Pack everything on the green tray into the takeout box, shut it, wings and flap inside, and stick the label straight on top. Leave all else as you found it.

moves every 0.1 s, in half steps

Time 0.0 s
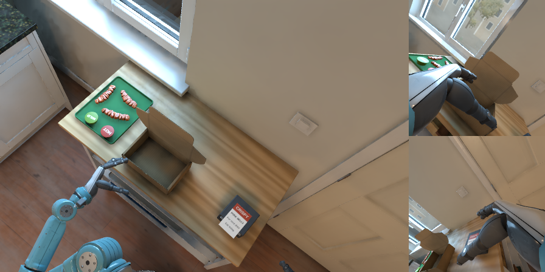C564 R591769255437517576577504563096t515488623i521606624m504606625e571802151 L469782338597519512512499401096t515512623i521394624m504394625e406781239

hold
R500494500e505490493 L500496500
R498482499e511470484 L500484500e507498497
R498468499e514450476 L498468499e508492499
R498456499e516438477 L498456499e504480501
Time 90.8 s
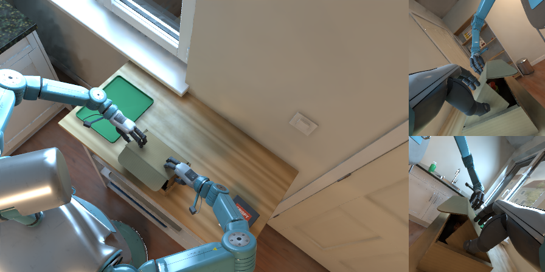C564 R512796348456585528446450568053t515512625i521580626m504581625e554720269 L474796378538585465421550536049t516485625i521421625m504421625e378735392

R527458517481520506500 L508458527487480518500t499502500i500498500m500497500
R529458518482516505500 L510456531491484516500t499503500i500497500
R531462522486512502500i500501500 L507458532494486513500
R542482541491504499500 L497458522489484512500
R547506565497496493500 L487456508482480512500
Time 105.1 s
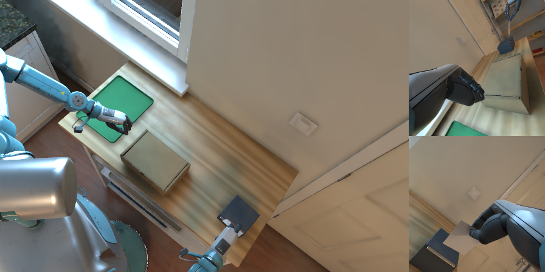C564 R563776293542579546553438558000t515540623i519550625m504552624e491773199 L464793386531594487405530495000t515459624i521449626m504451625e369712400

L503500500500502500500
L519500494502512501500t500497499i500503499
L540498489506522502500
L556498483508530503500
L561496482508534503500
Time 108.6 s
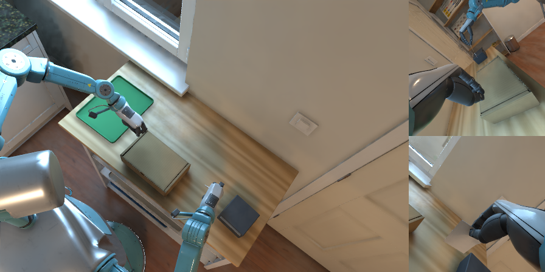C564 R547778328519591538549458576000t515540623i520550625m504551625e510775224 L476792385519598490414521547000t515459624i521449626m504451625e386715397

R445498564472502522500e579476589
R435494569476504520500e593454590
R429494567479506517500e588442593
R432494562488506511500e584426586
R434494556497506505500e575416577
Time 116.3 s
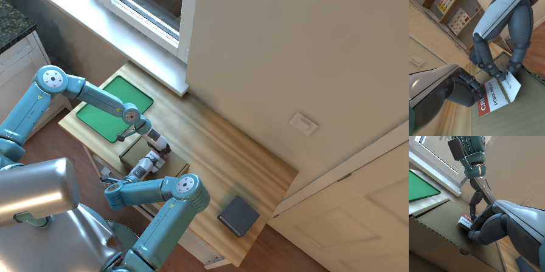C564 R488804356519590539560458568006t516535624i520555624m504556624e524732311 L500806371518598490414521547000t515455622i523451625m504452624e410728395

Rt500489500i501510501m500509501 Li497511495
Rt499490500i501507501 Lt503485495i496512495
Rt499493500
Rt499495500i501502500 Lt503486494
Li499514494
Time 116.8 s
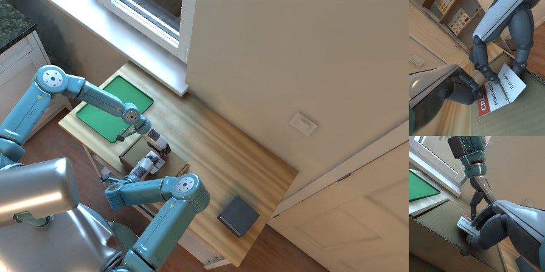C564 R488804356519590539560458568024t515525624i521564625m504564625e524732311 L500806371518598490414521547000t514454623i520448626m504451625e410728396

R495498497499500502500t500497501
R496500495496500502500t500502501
R496500492495496504500t500506500
R494498488491490506500
R490496483487484508500t500504500
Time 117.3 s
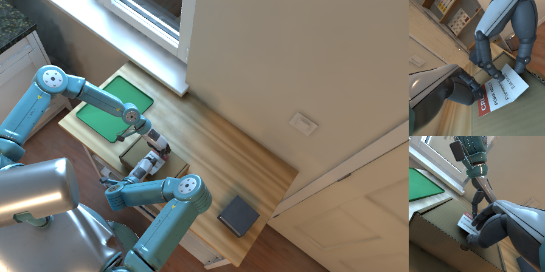C564 R486804354514593535558464573021t515528624i521564625m504564625e525731310 L500806371518598490414521547000t514454622i523450625m504451624e410728395

R491496481485478511500
R497490481485476511500e542472464
R505482479485474507500e553476452
R515478481483478507500e549470447
R524480487479488510500
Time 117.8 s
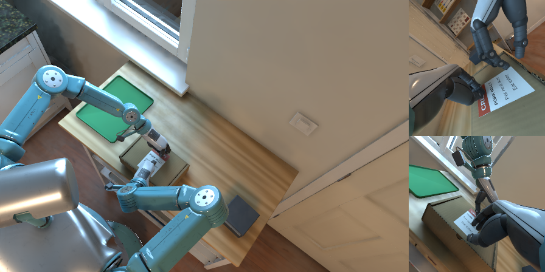C564 R487800348501598522544480587020t515529625i521565625m504564625e536723300 L500806371518598490414521547000t514454622i523450625m504451624e410728395

R531480490472492512500 L498498499
R538480488466492513500 L495490497
R544478487465492515500 L489484488
R547476484467492516500 L480486476t503486494
R558470480470492515500 L476496471
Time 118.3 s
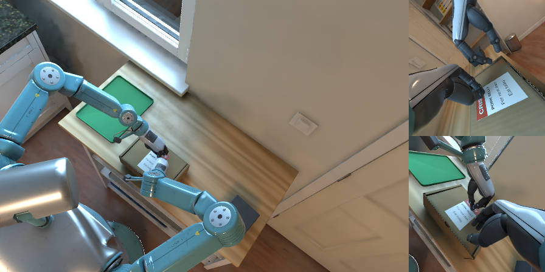C564 R497794343487599493538512592020t515529625i521565625m504564625e543709285 L497804367518598490414521547000t514454622i523450625m504451625e409724396

R572464477474490513500e527470423 L476506471
R581460471489490509500e536492403 L485514480
R586460465506492502500e542518383 L494520491
R578464465521494495500e536530379 L500516497t503488495i497511495
R563472469530496489500 Lt501496498i498506497m500502499
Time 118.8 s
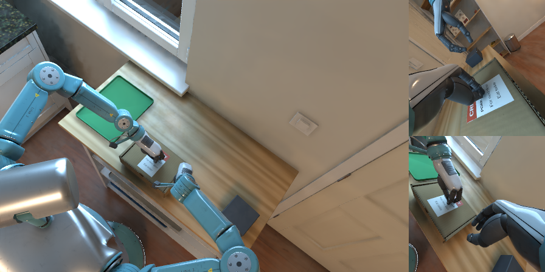C564 R518784335485599494531510594020t515529625i521565625m504564625e552708258 L494807364519598490414521547000t514454622i521449626m504451624e409724396

R552478475534498487500 L500498500t502493497i499508497
R545480478534498487500e509554399 L500490500t503486494i499514494m501505497
R537484482528498491500 L491484489
R528488485522500493500 L478486472
R513494492512500496500 L471496465i495510495
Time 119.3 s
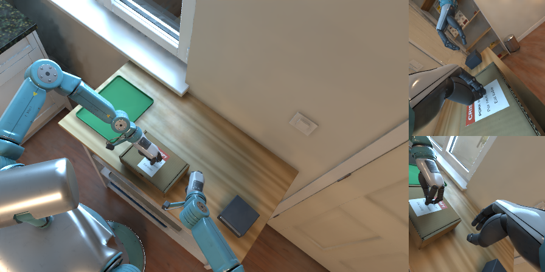C564 R528780331494598519530483594020t515529625i521565625m504564625e554719235 L491804360518598490414521547000t515453622i525453624m505451624e408720396

R504498498504500498500 L471506465i495509496
L483516476
L492520490i497511495
L498516499t502492497i497508496m500504498
Lt501501500i498501499m499500500
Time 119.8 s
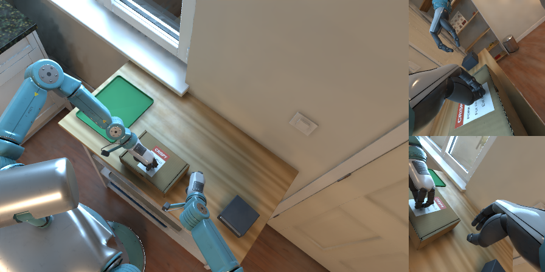C564 R528779331495598520530482594020t515529625i521565625m504564625e553720233 L488807356519598490414521547000t514453622i523451625m505451624e409719395

hold
Lt502494498i497507497m500503499
Lt503487495i497513495m501506498
Lt503486495
Rt500499500i500501500m500502500 L499504502
Rt500493500i500507500m500508500 L492492504499492494500t503496498i499503498m500497500
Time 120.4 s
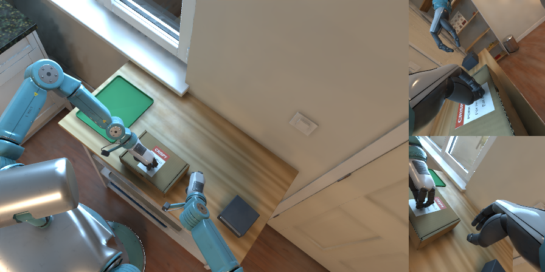C564 R528780331495598520530483594021t515529625i521565625m504564625e553720233 L488807356519598491414521547000t514453622i522450625m505451625e409719395

Rt500488500i500512500m500513500 L483476510501482488500t501519503i501482502m499478502
Rt500483500i500516500m500516500 L467460523501472484500t501536503i501465501m499466502
Rt500482500i500518500m500517500 L453452536499466484500t502535503i501466500m500467500
Rt500486500m500513500 L444450546494464491500t500527500i498479499
L437452551492464497500i498490498m500491498e404470501
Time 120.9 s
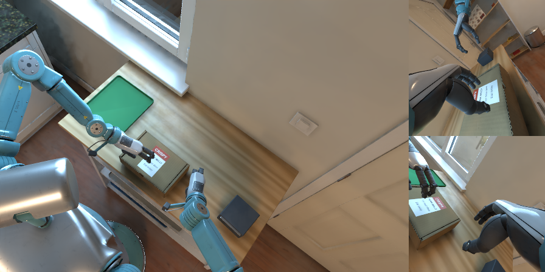C564 R528780331495598520530483594064t515507625i521587625m504587626e553720233 L479797364531595496408531524058t515488625i523415626m504414626e394711397

L435452555490462500500e393474496
L433452558489462502500t500503499e380486490
L429452560490462500500i500499500m500499500e370504480
L429452560491462499500e362522470
L429452560493462500500e365538459
